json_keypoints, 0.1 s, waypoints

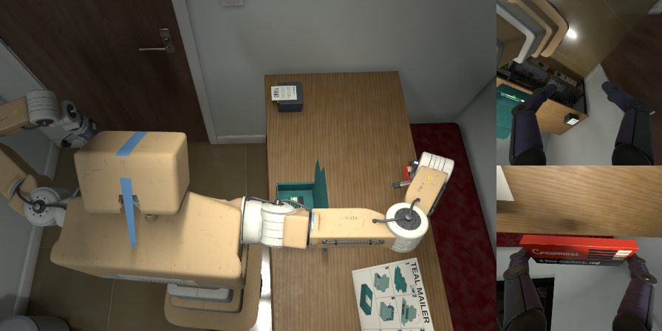R 263 -751 332, 20 -25 -95, 97 19 16, 126, tips 0 -81 142, 0 80 142. L 319 295 404, 15 -15 -98, 71 71 0, 72, tips 0 45 146, 0 -44 147. Base. Camera -198 -256 1501, 39 6 -92, 9 -100 -3
{"right": {"points": [239.0, -721.1, 446.1, 192.4, -764.9, 321.0, 334.0, -736.9, 343.8], "thumb": [0.0, -80.9, 141.8], "index": [0.0, 80.4, 142.0]}, "left": {"points": [301.4, 312.3, 521.7, 351.5, 327.3, 404.3, 286.3, 262.5, 404.2], "thumb": [0.0, 44.6, 146.3], "index": [0.0, -44.0, 146.5]}, "base": [0.0, 0.0, 0.000]}

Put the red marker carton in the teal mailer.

{"right": {"points": [318.4, -652.6, 429.4, 286.0, -678.0, 295.1, 421.5, -640.5, 334.9], "thumb": [0.0, -67.2, 147.6], "index": [0.0, 58.8, 149.4]}, "left": {"points": [300.8, 313.0, 521.3, 350.7, 327.8, 403.8, 286.5, 262.4, 404.1], "thumb": [0.0, 44.2, 146.2], "index": [0.0, -44.5, 146.5]}, "base": [0.0, -0.1, 0.001]}
